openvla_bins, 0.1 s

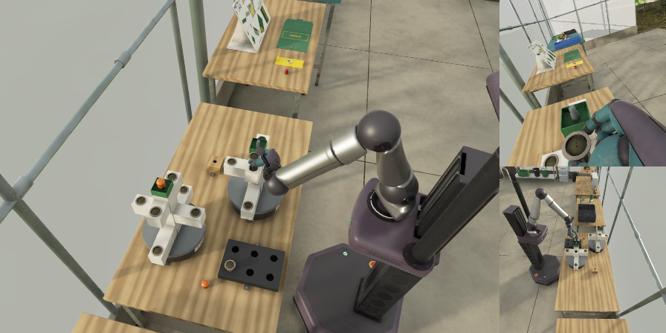R 20 -30 1285, -62 -1 78, 63 -59 50, 16, tips 15 25 124, 15 67 125, 6 45 63, -10 42 56, -22 42 51. Base. Camera 1359, 2 -63 -78

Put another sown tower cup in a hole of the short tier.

128 133 133 128 128 128 3 128 128 128 128 128 128 128 128 128 128 128 128 128 128 128 128 128 128
